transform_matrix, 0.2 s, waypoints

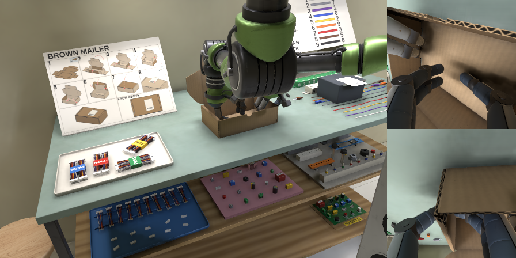R 465 -34 24, 42 -5 -91, -3 100 -7, 6, tips 0 -13 143, 12 10 144, -12 9 145. L 481 79 30, 11 -55 -83, -14 82 -56, 26, tips 0 22 145, 12 -21 146, -12 -21 147. Base. Camera -290 479 443, 84 -27 -47, -34 -94 -8
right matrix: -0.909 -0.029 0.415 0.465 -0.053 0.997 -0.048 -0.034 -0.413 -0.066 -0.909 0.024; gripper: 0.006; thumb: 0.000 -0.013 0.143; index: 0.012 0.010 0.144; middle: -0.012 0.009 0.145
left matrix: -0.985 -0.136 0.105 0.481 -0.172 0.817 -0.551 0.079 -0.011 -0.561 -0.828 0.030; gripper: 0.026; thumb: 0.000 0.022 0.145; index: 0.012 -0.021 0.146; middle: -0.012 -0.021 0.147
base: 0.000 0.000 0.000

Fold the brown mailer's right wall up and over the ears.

right matrix: -0.912 -0.030 0.408 0.464 -0.053 0.998 -0.046 -0.035 -0.406 -0.064 -0.912 0.017; gripper: 0.000; thumb: 0.000 -0.009 0.143; index: 0.012 0.012 0.145; middle: -0.012 0.005 0.143
left matrix: -0.985 -0.141 0.099 0.479 -0.173 0.814 -0.555 0.079 -0.002 -0.563 -0.826 0.022; gripper: 0.044; thumb: 0.000 0.041 0.148; middle: -0.012 -0.020 0.146
